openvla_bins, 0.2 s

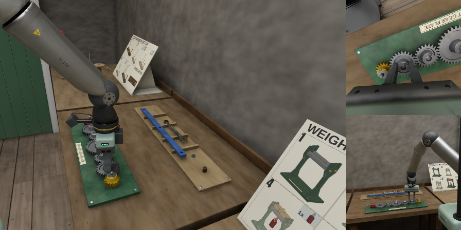R -193 145 706, -7 90 44, -19 -44 87, 27. Base. Camera 496, 7 -90 -44

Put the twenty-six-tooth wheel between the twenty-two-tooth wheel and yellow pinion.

128 129 129 128 128 128 2 128 128 128
